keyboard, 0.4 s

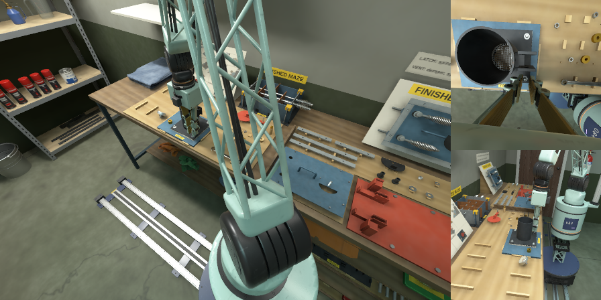R -160 606 674, 0 100 0, 78 0 -63, 19. Base. Camera 678, 0 74 67, 100 0 0

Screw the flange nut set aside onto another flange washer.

> d42 r8 s4 q26 z5
